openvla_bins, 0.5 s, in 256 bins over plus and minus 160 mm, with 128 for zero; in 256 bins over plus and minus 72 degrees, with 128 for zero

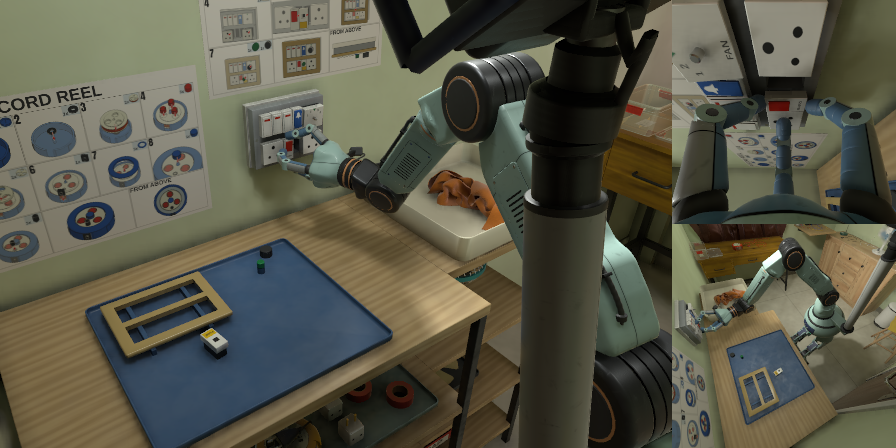R -102 -150 1158, -81 -33 49, -31 94 12, 33, tips 0 -31 146, 25 23 146, -9 5 139. Base. Camera 663, 1 -85 -53

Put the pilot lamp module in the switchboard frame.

133 133 122 128 128 128 96 128 121 129 130 123 129 113 137 133 128 128 128
